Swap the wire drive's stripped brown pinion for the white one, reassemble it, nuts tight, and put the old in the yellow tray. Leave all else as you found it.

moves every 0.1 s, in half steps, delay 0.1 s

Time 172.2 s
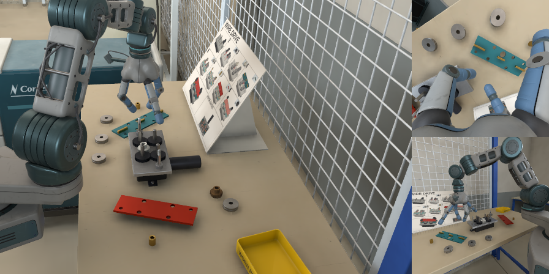C533 R457663547500600499583500555032t500475657i624500638m500526658r376500638e435574483

R491558563503468501500
R492548549500474500500
R494536534502482499500
R496520516502490499500
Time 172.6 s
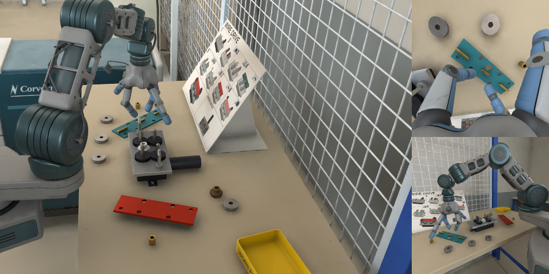C533 R455674561500600499568501573032t500475657i624500638m500526658r376500638e436582497

R499506505
hold
hold
hold
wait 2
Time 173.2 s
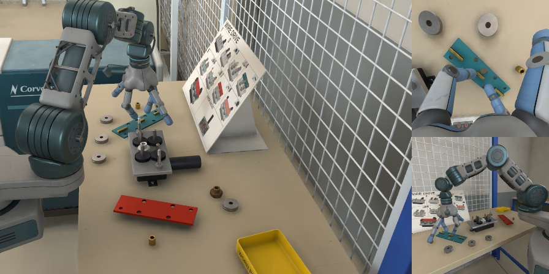C533 R454677563500600500565500576032t500475657i624500638m500526658r376500638e436583499

hold
R500510500
R502520499
R502526499
R500524500
R500520500
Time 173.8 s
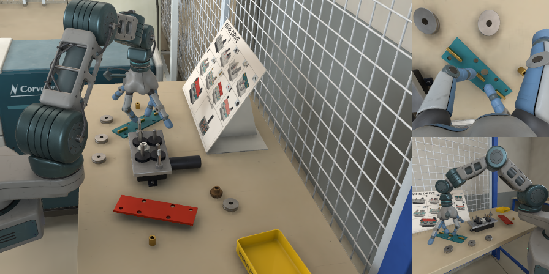C533 R454680563500600500565500576032t500475657i624500638m500526658r376500638e436585500

R500512500
hold
R500504500
Rt500505500m500495500
hold
